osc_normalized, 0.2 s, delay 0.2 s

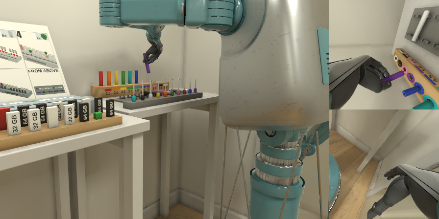R 151 -290 422, 1 0 -100, 100 1 1, 96, tips 15 -12 123, 21 106 124, 4 106 125. L 619 129 956, 64 22 -73, -32 95 1, 11, tips 15 -34 124, 24 -60 125, 6 -60 125. Base. Camera -417 802 962, 78 -59 -19, -60 -80 2

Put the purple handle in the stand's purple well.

[0.000, 0.000, 0.000, 0.000, 0.000, 0.000, -1.00, 0.000, 0.000, 0.000, 0.000, 0.000, 0.000, 0.000, 0.000, 0.000, 0.025, 0.007, -0.071, 0.043, -0.103, 0.007, 1.00, 0.000, 0.000, 0.000, 0.000, 0.000, 0.000, 0.000, 0.000, 0.000, 0.000, 0.000, 0.000]
